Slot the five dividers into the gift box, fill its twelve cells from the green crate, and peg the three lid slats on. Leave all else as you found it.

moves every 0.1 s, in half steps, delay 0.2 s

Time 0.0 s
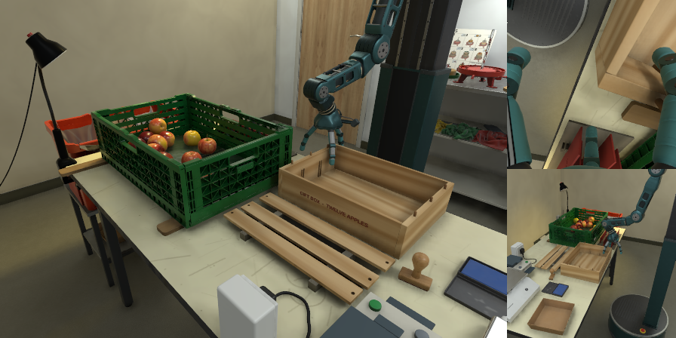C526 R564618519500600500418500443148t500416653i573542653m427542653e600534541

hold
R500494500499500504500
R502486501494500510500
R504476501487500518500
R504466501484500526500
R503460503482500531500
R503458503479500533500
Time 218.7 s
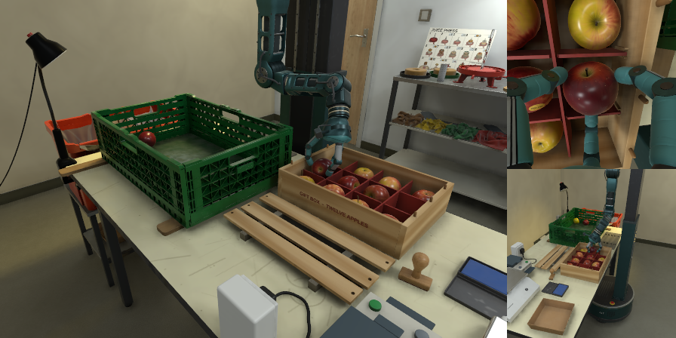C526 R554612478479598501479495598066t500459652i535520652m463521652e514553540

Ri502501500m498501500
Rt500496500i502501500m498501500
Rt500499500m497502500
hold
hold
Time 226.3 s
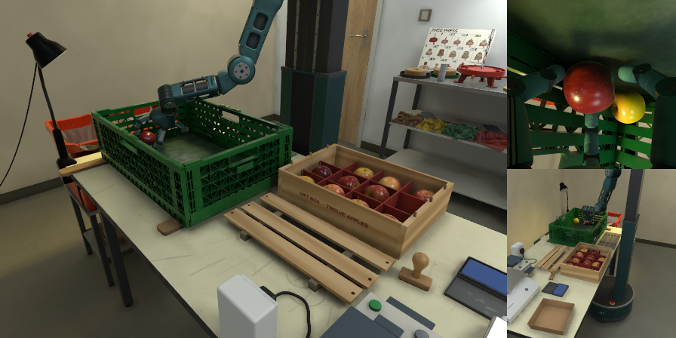C526 R397616548437577511464483408071t500456653i538522653m462522652e489548532

Ri496497500
Rt500499500i495497500
Ri495497500m501500499
Rt500503500i496498499m506497499
Rt500510498i489494496m513492497
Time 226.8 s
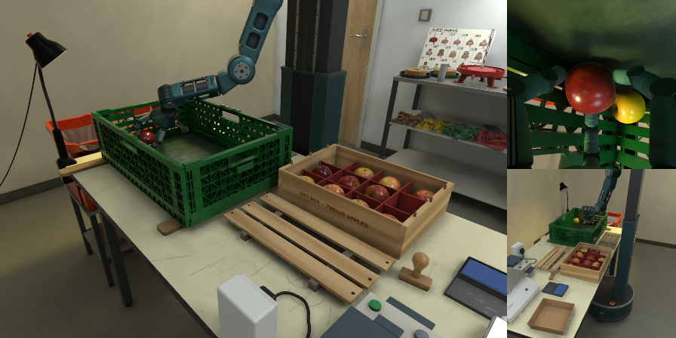C526 R397616548437577511464483408066t500458652i533519653m462522653e489548532

Rt500516496i482490493m520488494
Rt500516495i481489492m520488493
hold
Rt500515496
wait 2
R504484500
R510466497500502500500
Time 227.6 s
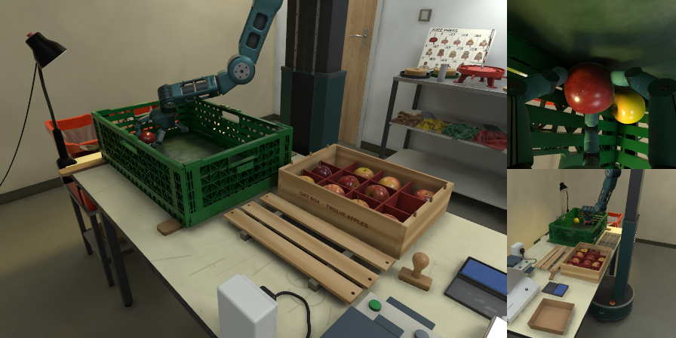C526 R397616548437577511464483408060t500460652i530517652m464520652e489548532

R517448489497504501500
R524436477494504504500
R535438449485510511500
R543448420476518519500
R550452403471522521500
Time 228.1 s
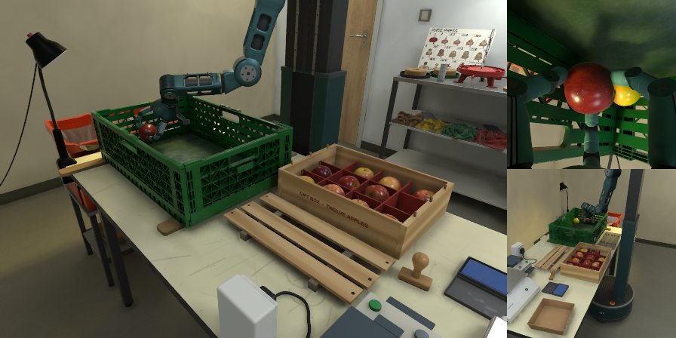C526 R399608547437576511462482409060t500460652i530517652m465520652e495550532

R555454397467522519500
R557456396465520519500
R559460396463518518500
R561462397462518515500
R563462398463518514500
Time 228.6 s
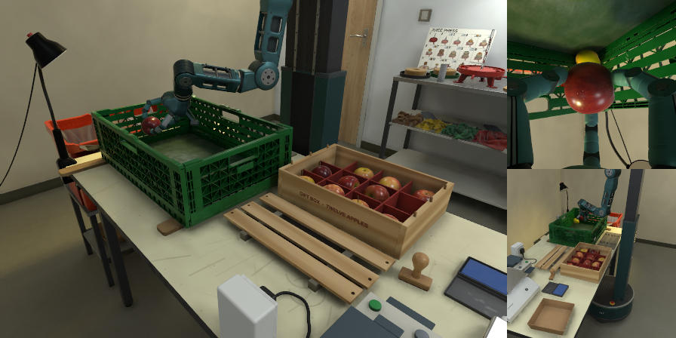C526 R414592520425566505452451427060t500460652i530517652m465520652e509552531

R565462398462516511500
R566464399460516510500
R572466401457516505500
R577464405457516501500
R582464409458516497500
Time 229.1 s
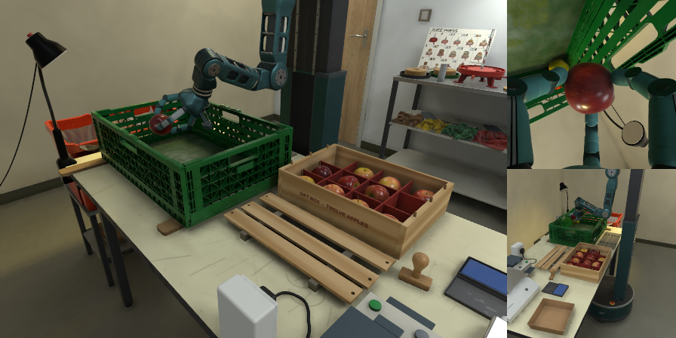C526 R431581492417556497450424459060t500460652i530517652m465520652e515553531

R587464413457516494500
R594466422457518490500
R599466431458518486500
R606466440460516481500
R611468450462514477500
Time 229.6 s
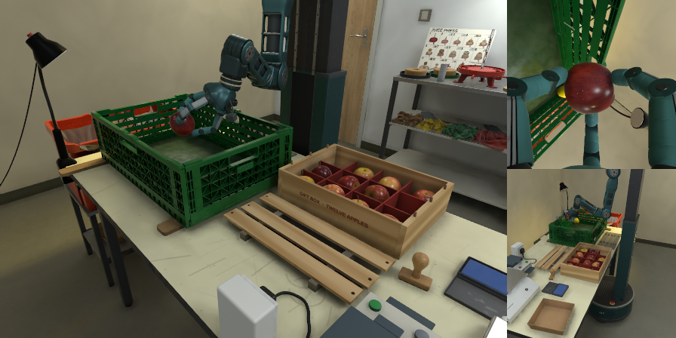C526 R452572469417555490445417495060t500460652i530517652m465520652e516553529

R617472463465514474500
R620478477471514470500
R622488493479514466500
R625498505486512465500
R623506519492510465500
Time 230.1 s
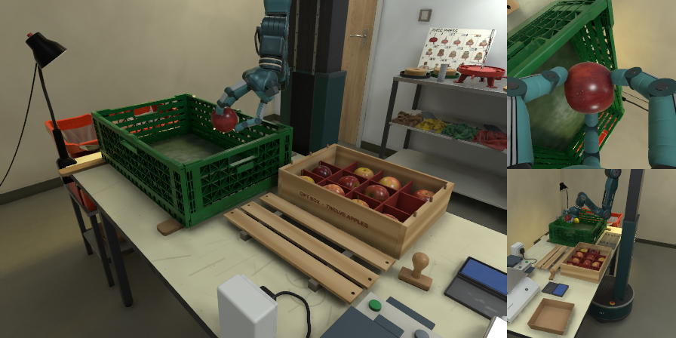C526 R486564455429568480430437534060t500460652i530517652m464521652e518553526

R621514531499508463500
R615520542505506464500
R612524549509504465500i483489493m520490494
R610526555514504465500
R608528559515504465500
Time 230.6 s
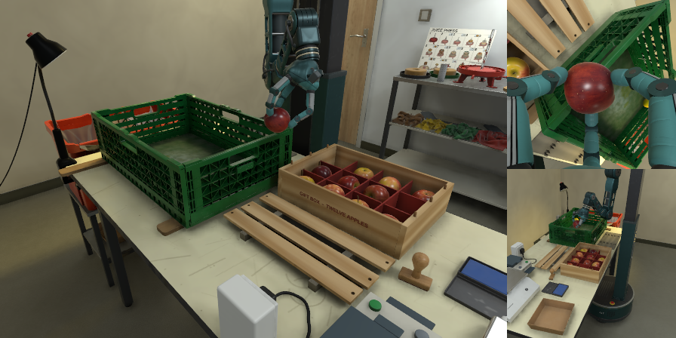C526 R520566462452586482418463543060t500460652i530517652m464521652e520553529

R606528560517502466500
R604530563521502467500
R603532567520502469500
R596534567520504469500
R579546556518504475500
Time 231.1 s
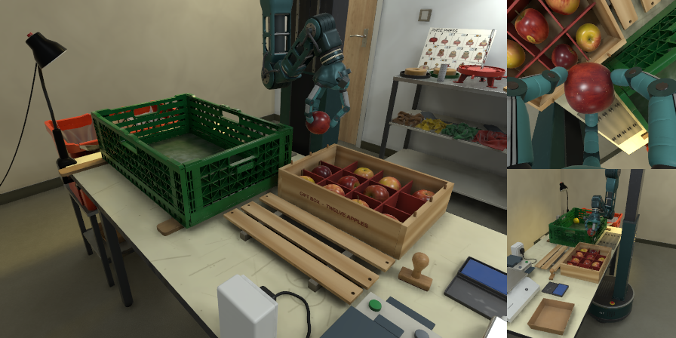C526 R550574478480598496410484542060t500460652i530517652m464520652e519553534

R560558540516502480500
R534556524
R514544509502502494500i483489493m520490494
R504524501501502496500i483489493m520490494
Ri483489493m520490494
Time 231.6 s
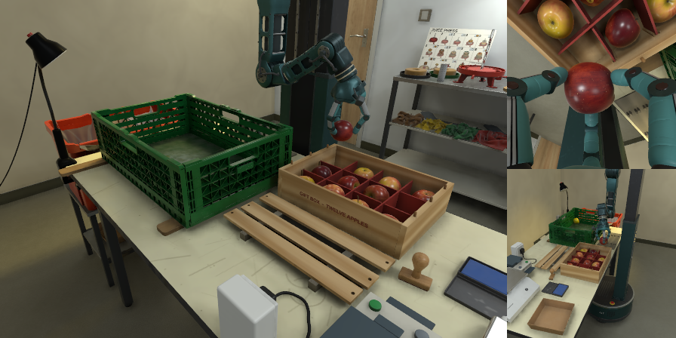C526 R569586492499599510409495542060t500460652i530517652m465520652e515553540

Ri483489493m520490494
Ri483489493m520490494
R500502500i483489493m520490494
R500514500i483489493m520490494
R500532500i483488493m520490494
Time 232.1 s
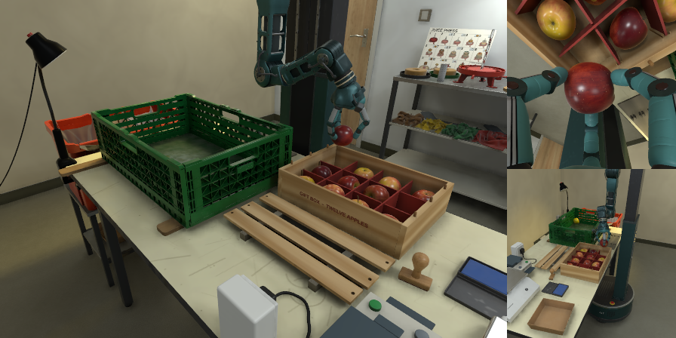C526 R569590492500599511409496542060t500460652i530517652m465520652e514553542

R499552502i483488493m520490494
R499566502498498499500i483488493m520490494
R499568502i483488493m520490494
R500560500i483488493m520490494
R500544500i483488493m520490494
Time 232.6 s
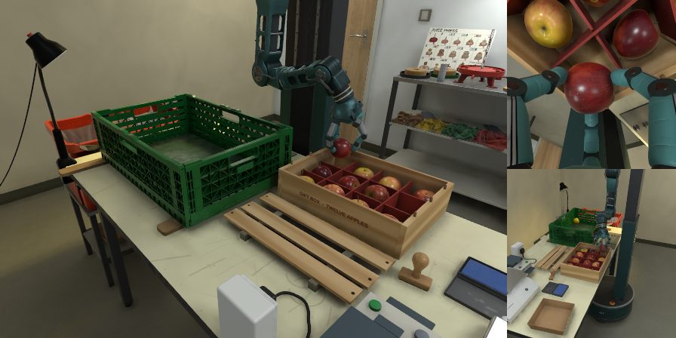C526 R569603492500599510409496542060t500460652i530517652m464520652e512553544

R498530499t500511497i487491495m515493496
R498514499500500500500t500504499i496497499m505497499
R497506501t500499500i501500500m499500500
Rt500499500
Rt500499500i501501500m498501500
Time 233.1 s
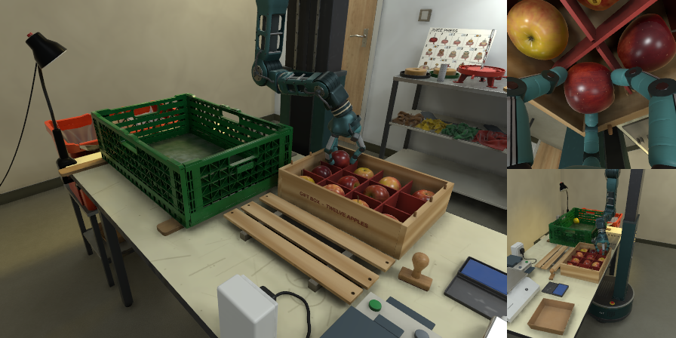C526 R570611492500599511409496542062t500459652i531518652m464521652e511552544

Rt500498500i502501500
Rt500499500m497502500
Ri502501500m496502500
hold
Ri502501500m496503500
Rm495503501
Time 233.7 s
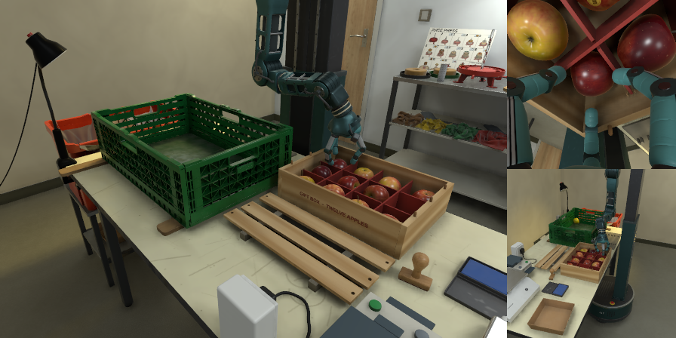C526 R570611492500599511409496542065t500457652i532519652m463521652e512552544

hold
Rm495503501
R498500506m494503500
R498488506
R496470505t500498500i501501500m493504500
R496444499497498501500t500496500i507504500m493504500
R495424490494498504500m497502500
R489424472489496511500m502499500
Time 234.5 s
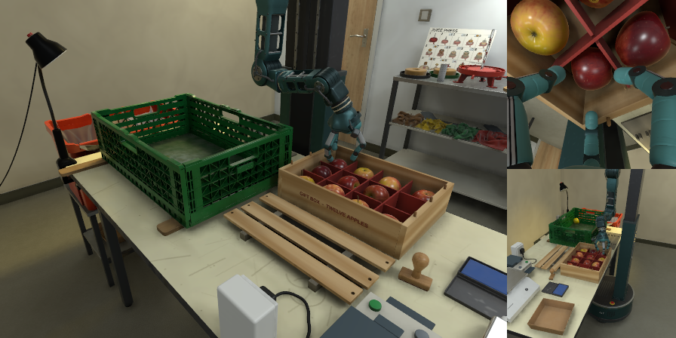C526 R569607492500599510409496541072t500456652i534520652m457525652e511552544

R480434458482494519500m504498500
R471438448476496523500i501501501
R467438447475498525500
R464434450475500525500
R460430453477502526500
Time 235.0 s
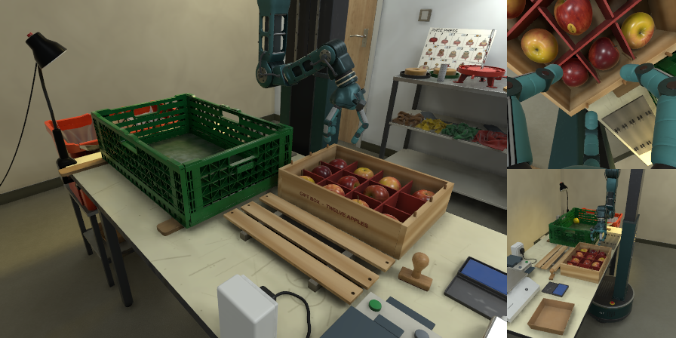C526 R564589483488599497409490539078t500453652i541523652m458524652e515553540

R458426458477506526500
R460422463478508524500
R463424469479510520500
R465430474483510517500
R475448482489508513500
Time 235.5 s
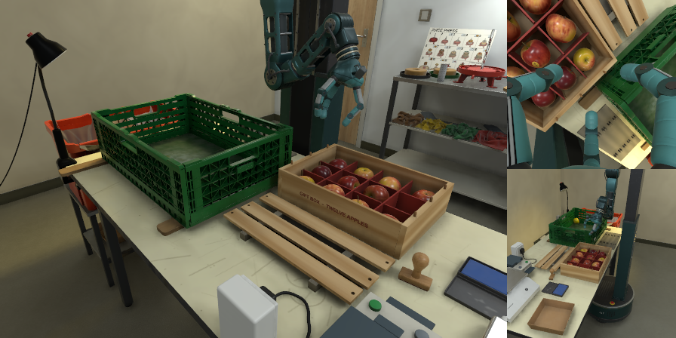C526 R552567470464590475414479547078t500453652i541524653m458524652e522553531

R483466489493506508500
R491482495496504505500
hold
hold
hold
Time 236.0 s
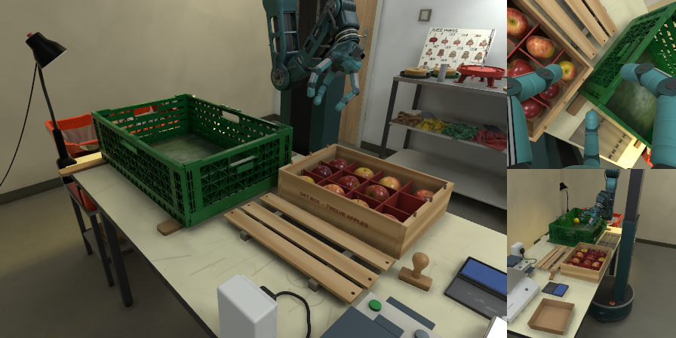C526 R546556466455584470419476554078t500453652i541524653m458524652e528552525

R500506500
R500518500e499518502
R500534500e500536500
R500546500e497544501
R500550500e493544506
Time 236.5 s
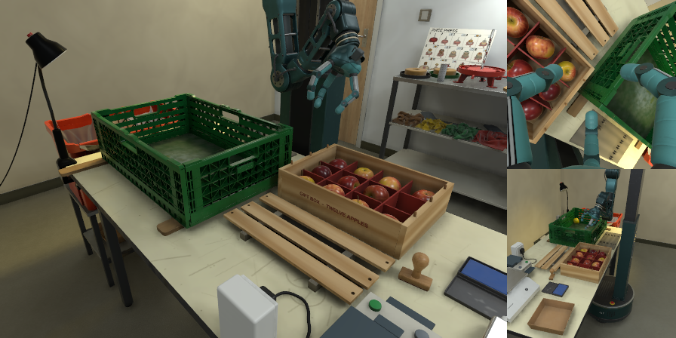C526 R546558466455584470419476554078t500453652i541524653m458524652e527553526

R500548500e496542505
R500542500e499540502
R500534500e503540497
R500522500e508534490
hold
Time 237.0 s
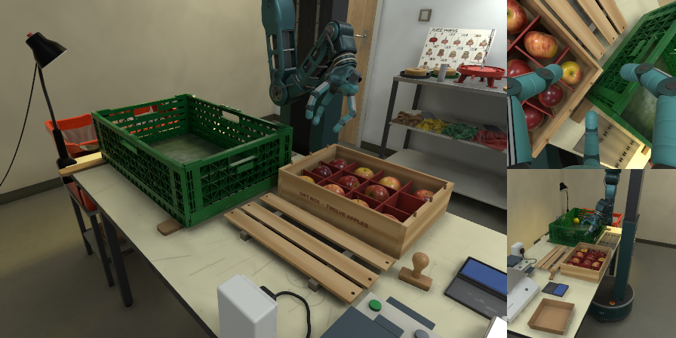C526 R546571466455584470419476554078t500453652i541524653m458524652e527565527

hold
hold
hold
hold
R484504496502498501500t500501501i498499500m502499500
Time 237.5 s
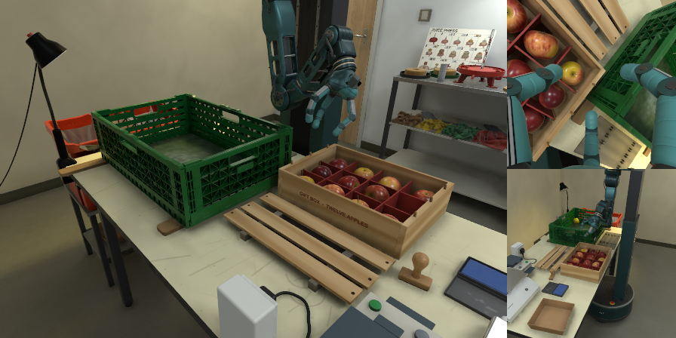C526 R546574466455584470419476554078t500453652i541524653m458524652e528569525

R465508491503496503500t500506500i491495499m509495499
R439510485505494510500t500502500i497498500m503498500
R419504476503494514500t500499500i501501500m499500500
R416478457494500517500
R424448441482510519500
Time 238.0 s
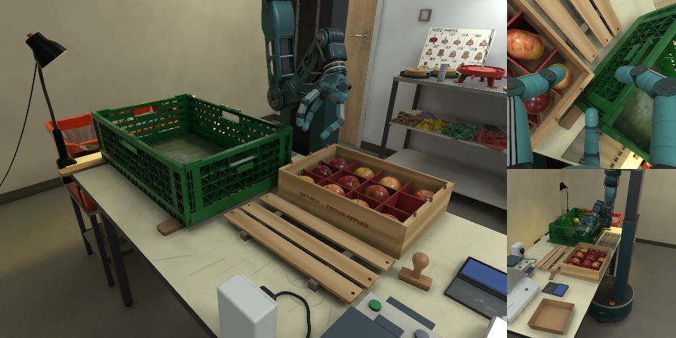C526 R536575463452583471419470550069t500456652i536521652m463521652e525570527

R443424431475518520500
R460412427474522518500
R455412427477526515500
R439422430485526511500
R415442437491524507500
